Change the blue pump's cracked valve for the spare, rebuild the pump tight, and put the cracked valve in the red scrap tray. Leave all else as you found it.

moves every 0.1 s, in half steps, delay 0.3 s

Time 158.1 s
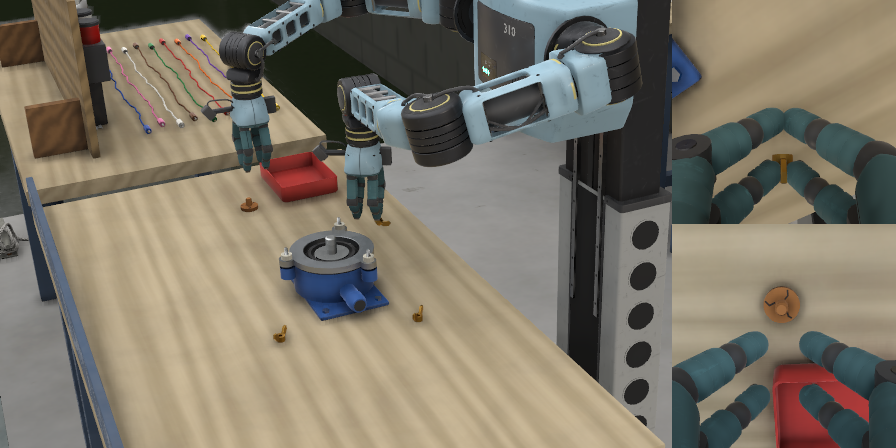C525 R445702758500600500466500594017t519483631i519517631m481517631r481483631e499633812 L499712712500600500514500599000t519506630i519493630m481492631r481508631e528647642

L500512497
L497506497
L494504497
L493504499
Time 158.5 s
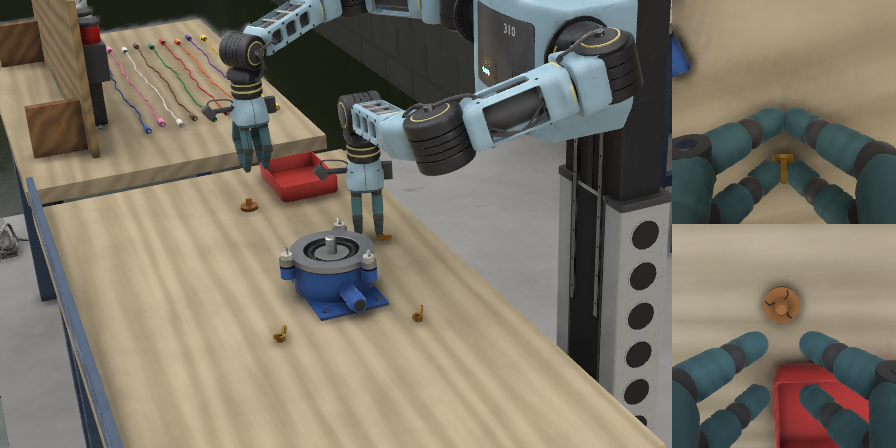C525 R445702758500600500466500594017t519483631i519517631m481517631r481483631e499633812 L499719712501600500499500600000t519506630i519493630m481492631r481508631e529651643

L492506500
L492506500
L492508500
L493506499
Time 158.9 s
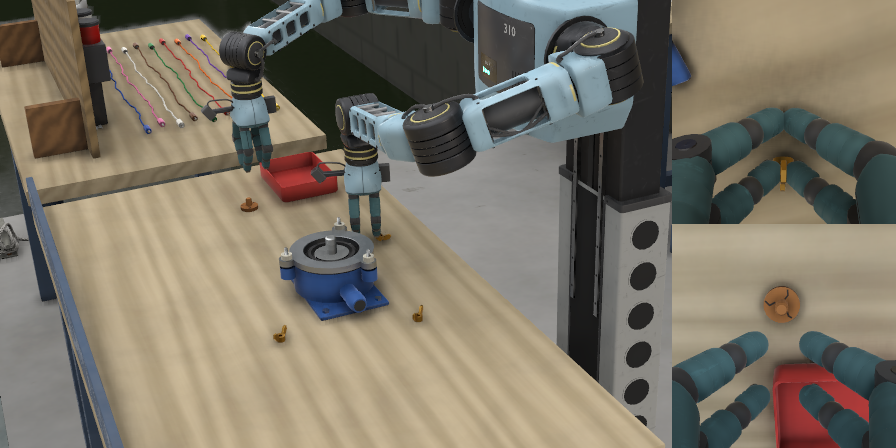C525 R445702758500600500466500594017t519483631i519517631m481517631r481483631e499633812 L498720712501600500499500600000t519506630i519493630m481492631r481508631e529651643

L496506499
L499504499
L499504499
hold
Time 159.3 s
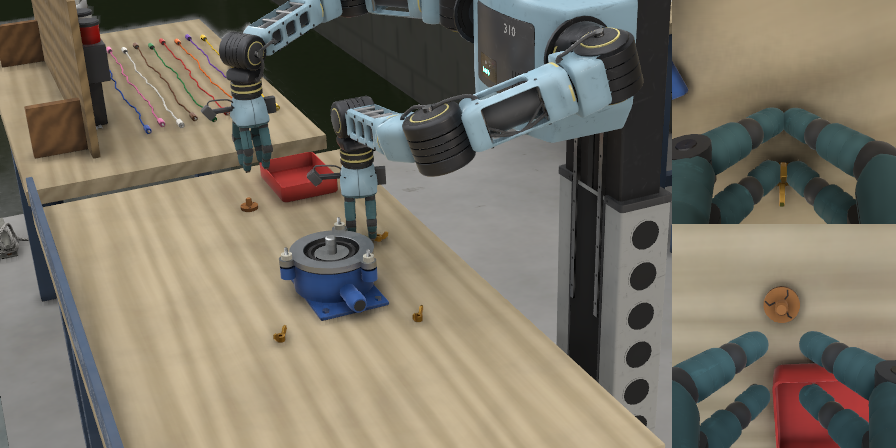C525 R445702758500600500466500594017t519483631i519517631m481517631r481483631e499633812 L496721712501600500499500600000t519506630i519493630m481492631r481508631e529652645

hold
hold
hold
Lt500499499i500503498
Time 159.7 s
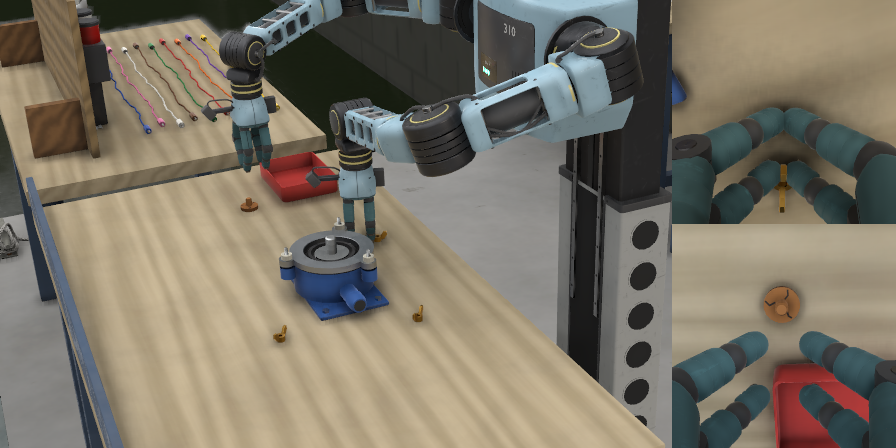C525 R445702758500600500466500594017t519483631i519517631m481517631r481483631e499633812 L496722712501600500499500600000t519506630i519493630m481492631r481508631e529652645

L501498499500500503500t500502500i500500499m500501499r500499499
Lt500508500i500493500m500495499r500505500
L503496500t500511501i500489501m500492500r500509500
L504484498i500490501m500492500
L504470498
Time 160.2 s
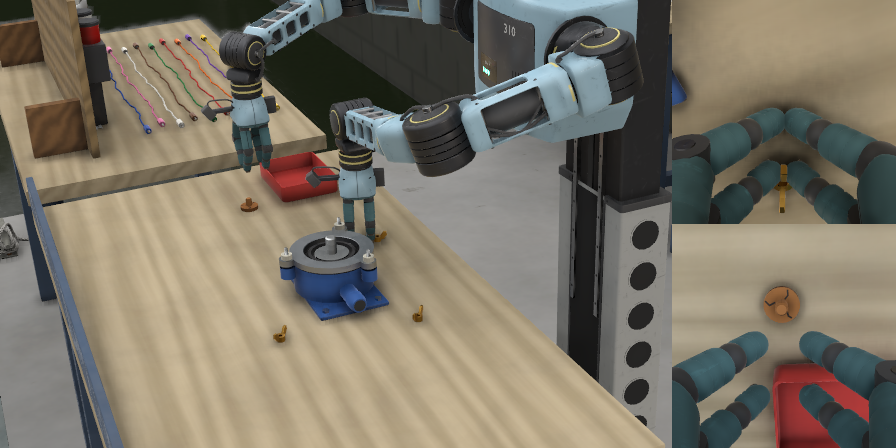C525 R445702758500600500466500594017t519483631i519517631m481517631r481483631e499633812 L495722712500600500499500600001t519509630i519492630m481490631r481509631e529652645

L507450498t500501500i500498500
L514438500
L528446499
L540468499
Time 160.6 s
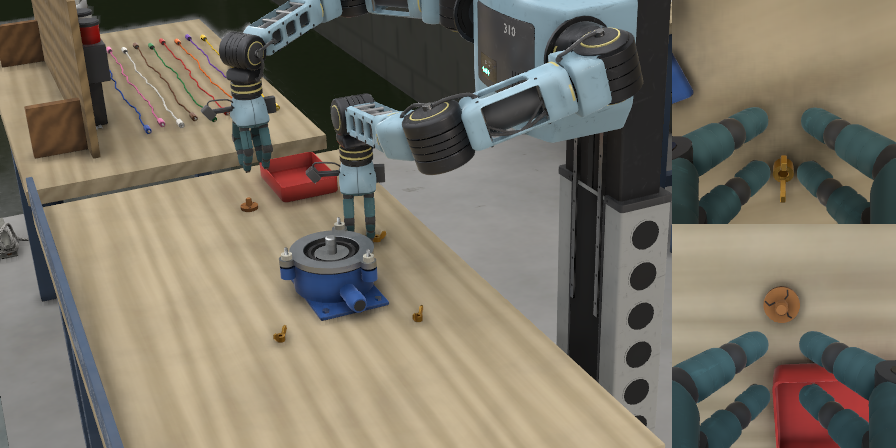C525 R445702758500600500466500594017t519483631i519517631m481517631r481483631e499633812 L496719712500600500499500600019t519518631i519483631m481483631r481517631e529651644

L534494499
L521510498
L508514500
hold
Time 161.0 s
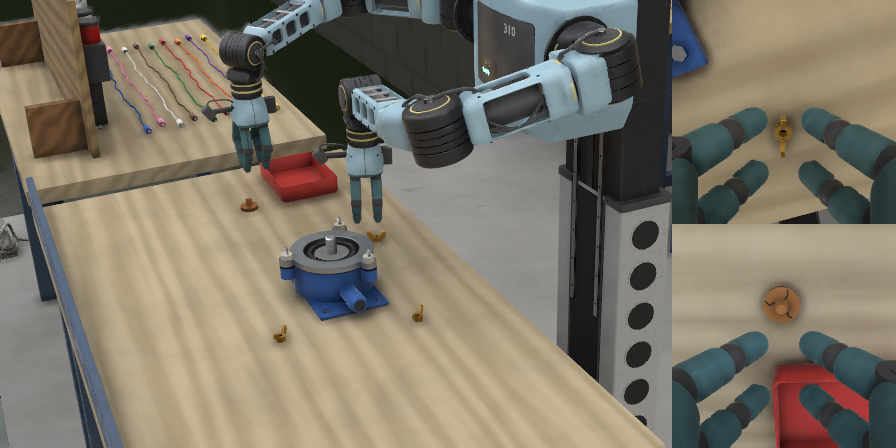C525 R445702758500600500466500594017t519483631i519517631m481517631r481483631e499633812 L500711712499600500499500600019t519518631i519483631m481482631r481517631e528648642

L503502500
hold
hold
L503510497
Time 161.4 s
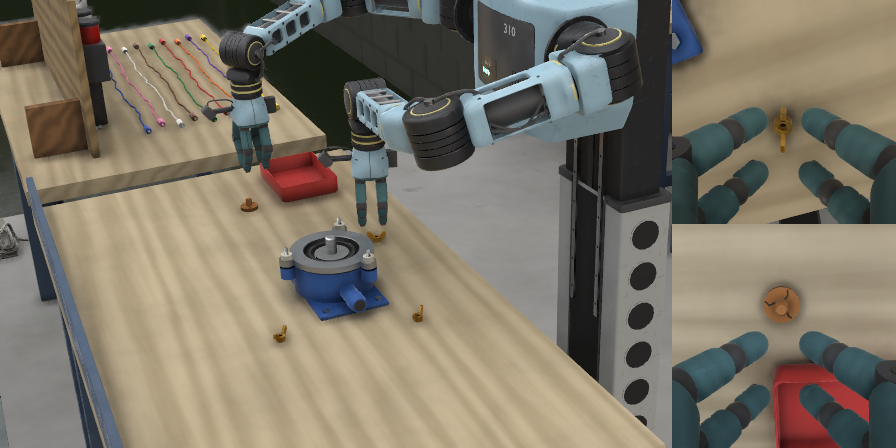C525 R445702758500600500466500594017t519483631i519517631m481517631r481483631e499633812 L501713712500600500499500600019t519518631i519483631m481482631r481517631e529648641

L500522497
L500534497501502499500
L500540497
L501536499
L501528499
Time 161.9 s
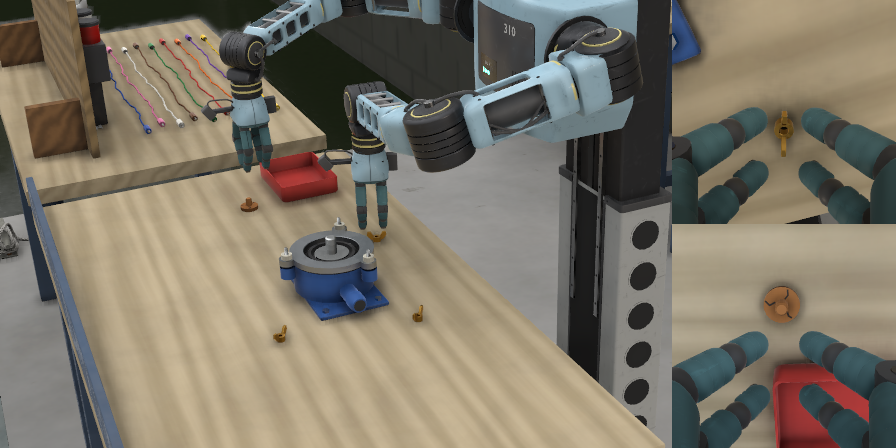C525 R445702758500600500466500594017t519483631i519517631m481517631r481483631e499633812 L501715712500600500499500600019t519518631i519483631m481482631r481517631e529649641

L504516498
hold
hold
hold
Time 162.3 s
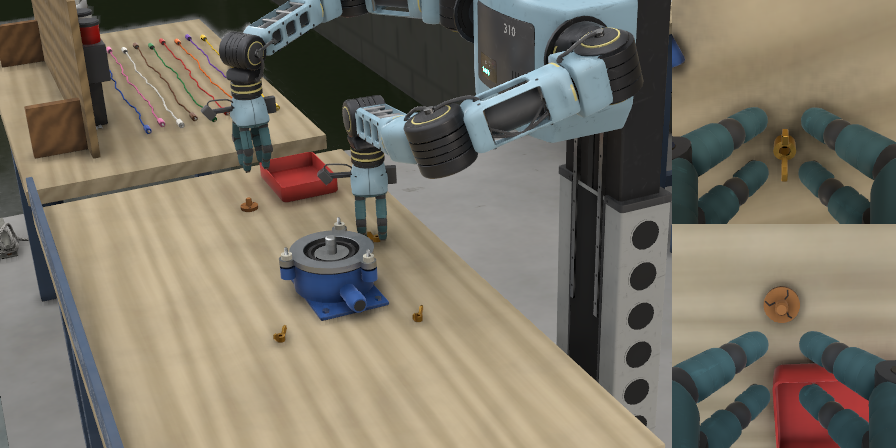C525 R445702758500600500466500594017t519483631i519517631m481517631r481483631e499633812 L501721712500600500500500600019t519518631i519483631m481482631r481517631e529652642

Lt500495500i500505500m500504500r500496500
hold
Lt500495500m500504500r500496500
Lt500495500i500505500m500504500r500496500
Lt500495500i500505500m500504500r500496500
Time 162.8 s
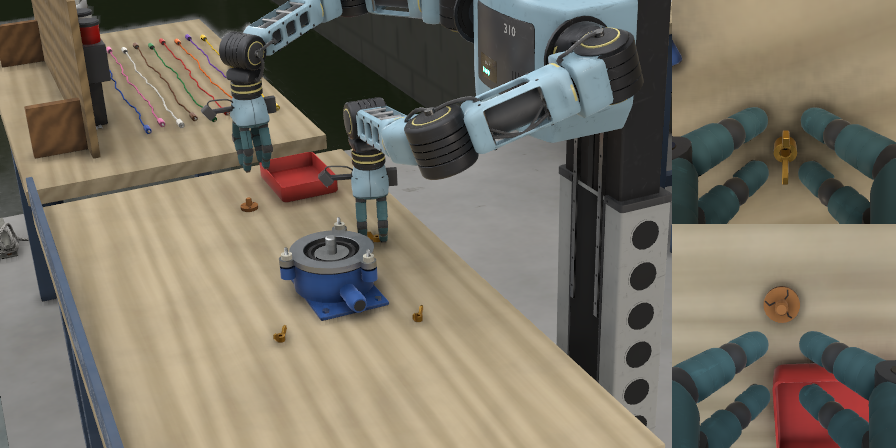C525 R445702758500600500466500594017t519483631i519517631m481517631r481483631e499633812 L501722712500600500500500600017t519516631i519483631m481483631r481517631e530652642

Lt500495500m500504500r500496500
Lt500495500i500505500m500504500r500496500
Lt500496500i500505500m500504500r500496500
Lm500505500r500496500
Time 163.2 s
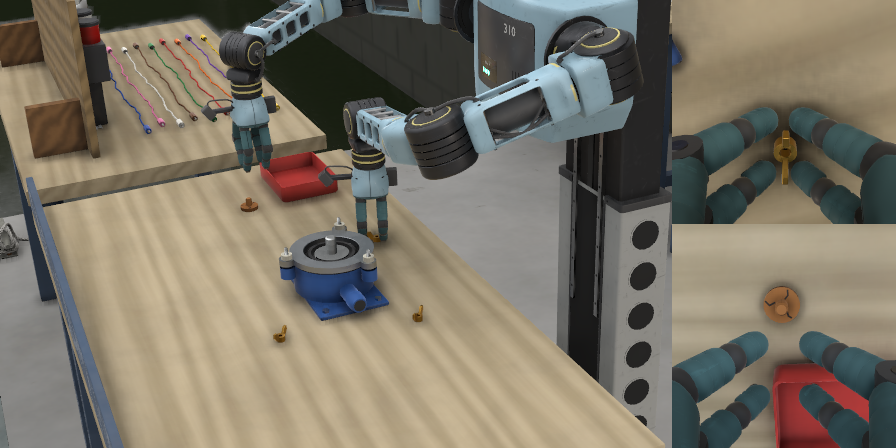C525 R445702758500600500466500594017t519483631i519517631m481517631r481483631e499633812 L501721712500600500500500600004t519510631i519489631m481488631r481512631e530652642

Lt500494497i500508496m500508497r500492497
L503496500499500501500t500483490i500525484m500525485r500476485
L503486500t500474481i500537469m500537470r500463470
L503472500499492501500t500472479i500540465m500540466r500461466
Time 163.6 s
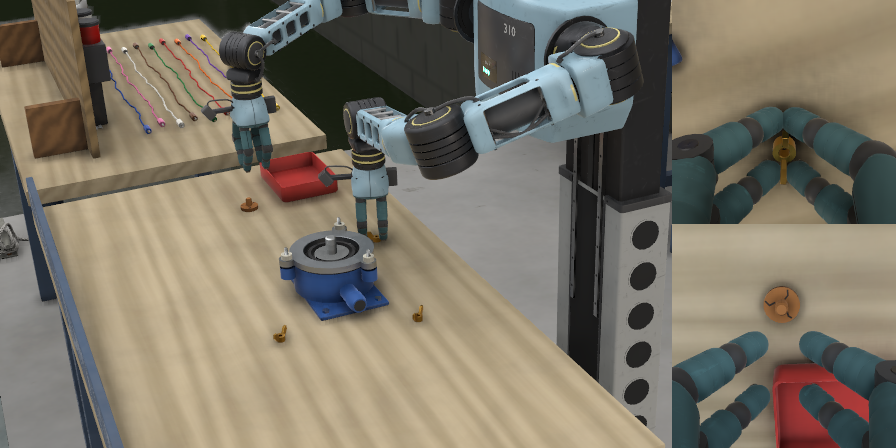C525 R445702758500600500466500594017t519483631i519517631m481517631r481483631e499633812 L501721712500600500500500600000t519506632i519493632m481491632r481509631e530652642

L501454499500464500500t500473480
L500436497500430500500m500539467
L497418492500396500500
L494406486500374500500
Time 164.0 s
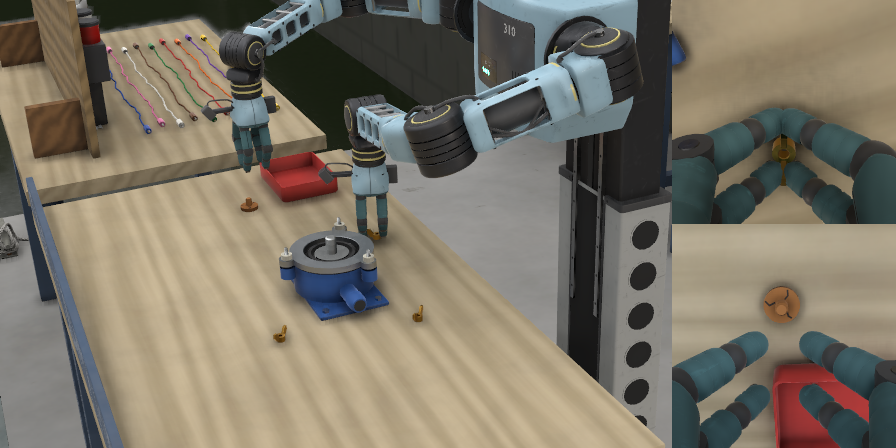C525 R445702758500600500466500594017t519483631i519517631m481517631r481483631e499633812 L501720712500600500499500600000t519503630i519494630m481493630r481506630e529651642

L489404473500362500500
L482408461499358499500
L471428443499356499500e508488469
L462450426499356499500
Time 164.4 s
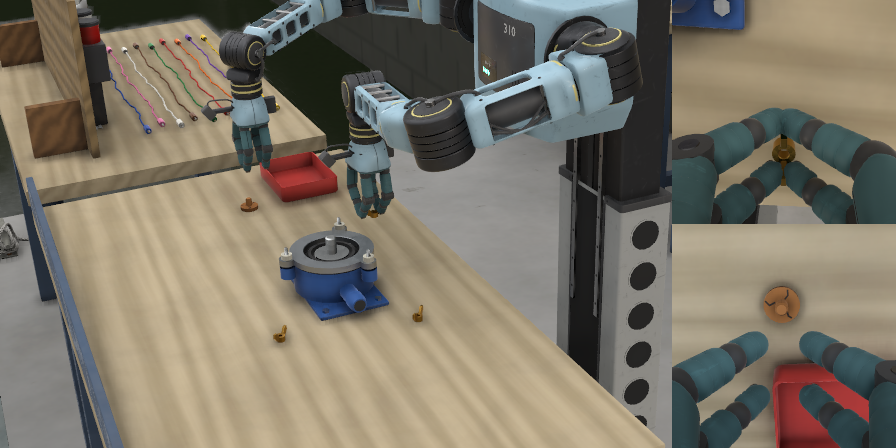C525 R445702758500600500466500594017t519483631i519517631m481517631r481483631e499633812 L500705711500600500442500581000t519503629i519494630m481493630r481506630e529647639

L456476415500358500500
L455492414500364500500
L459504423500382500500
L470512439499406499500
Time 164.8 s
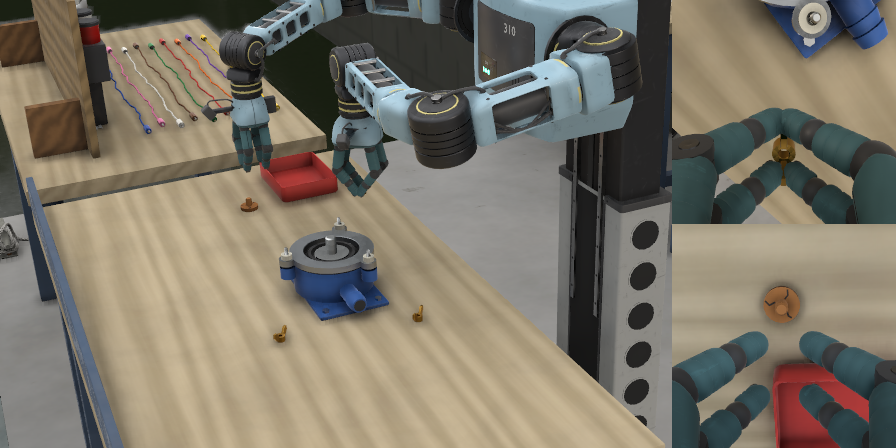C525 R445702758500600500466500594017t519483631i519517631m481517631r481483631e499633812 L495693701500600500401500511000t519503629i519494630m481493630r481506630e531645632

L482518461499440499500
L494522480
L500516494
hold
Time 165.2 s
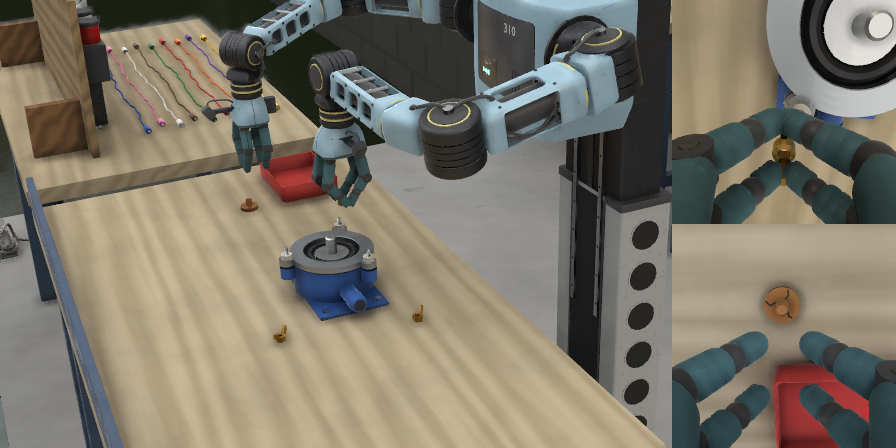C525 R445702758500600500466500594017t519483631i519517631m481517631r481483631e499633812 L488694689501600500415501447000t519503629i519494630m481493630r481506630e533647627

L503502500
hold
hold
L504502498500500503500
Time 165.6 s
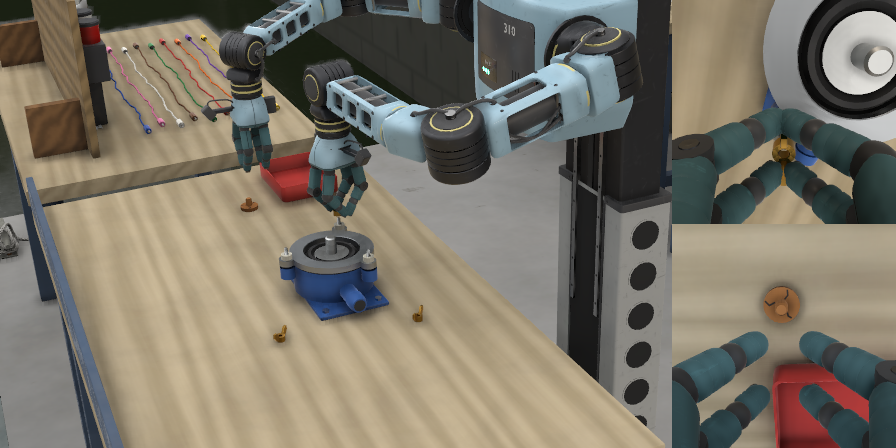C525 R445702758500600500466500594017t519483631i519517631m481517631r481483631e499633812 L487697688501600500419501441000t519503629i519494630m481493630r481506630e534647627

L507504498
L507508498500500503500
L504510498
L501514499
L501514499500508500500
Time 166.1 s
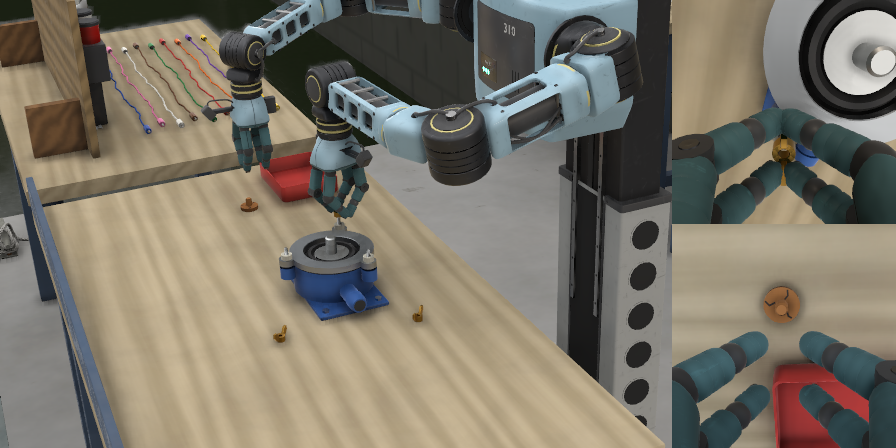C525 R445702758500600500466500594017t519483631i519517631m481517631r481483631e499633812 L488698688500600500419500441000t519503629i519494630m481493630r481506630e534648627

L500512497500546500500
L498506496501590501500
L496500496501624501500
L497498497501638501500
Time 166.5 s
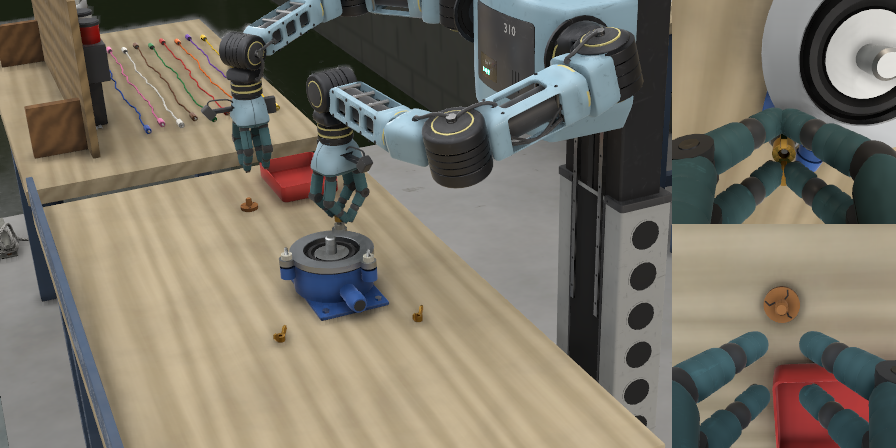C525 R445702758500600500466500594017t519483631i519517631m481517631r481483631e499633812 L488700688500600500415500447000t519503629i519494630m481493630r481506630e534649627

L496498499500640500500
L496498499499642501500
L496498502499642501500
L497498503501642501500
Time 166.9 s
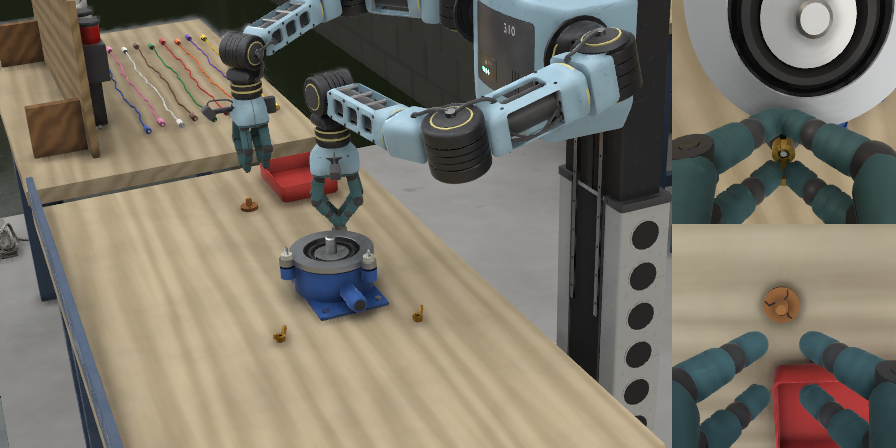C525 R445702758500600500466500594017t519483631i519517631m481517631r481483631e499633812 L486700687500600501402500519000t519503629i519494630m481493630r481507630e534646626

L497498503501642501500
L499498504501642501500
L500498506500642500500
L502498504500642500500
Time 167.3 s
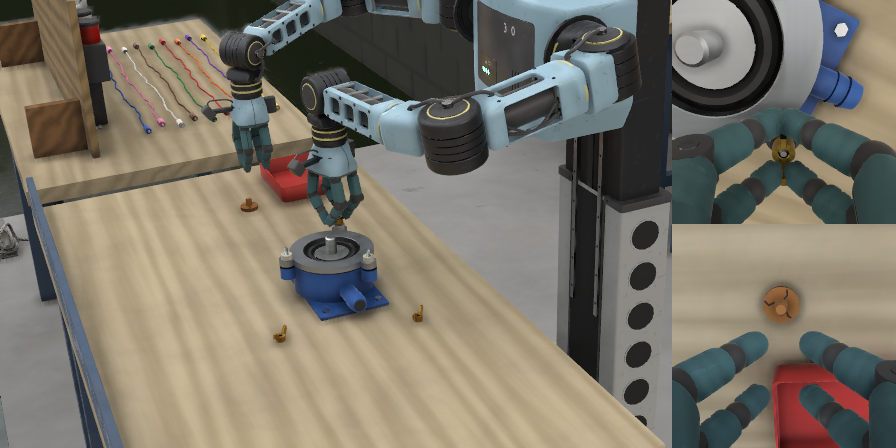C525 R445702758500600500466500594017t519483631i519517631m481517631r481483631e499633812 L485700688500600501447500585000t519503629i519494630m481493630r481507630e533644627

L503498506500642500500
L504498504501642501500
L506498503501642501500
L507498504500644500500
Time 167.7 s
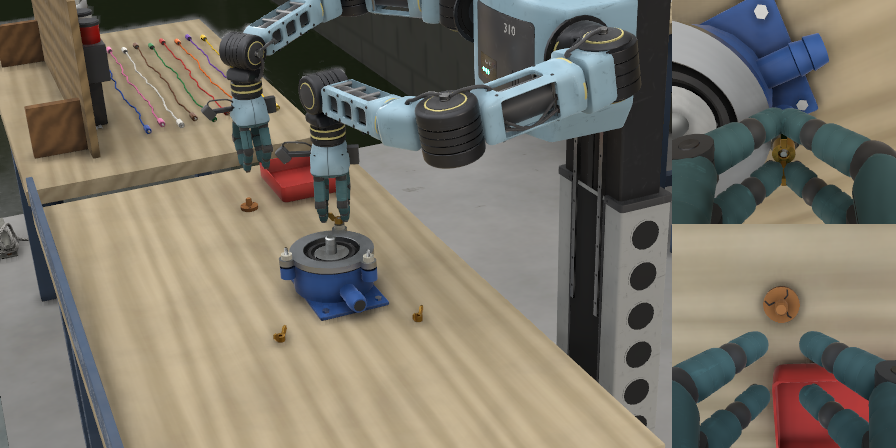C525 R445702758500600500466500594017t519483631i519517631m481517631r481483631e499633812 L485701689501600500527500596000t519503629i519494630m481494630r481507630e532642628

L509498503500644500500
L509498503500642500500
L508498500500642500500
L510498498500642500500
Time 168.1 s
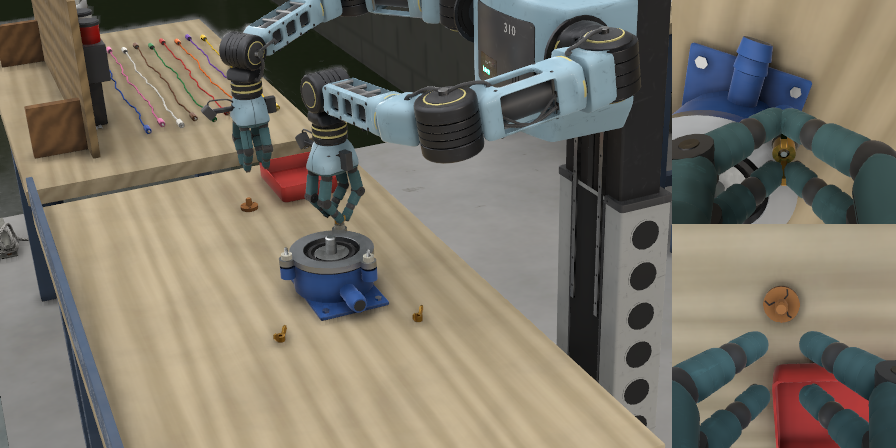C525 R445702758500600500466500594017t519483631i519517631m481517631r481483631e499633812 L486701690501600500584500554000t519503629i519494630m481494630r481507630e532641629

L508498497500642500500
L508498497500634500500
L506498497500596500500
L504498498500552500500
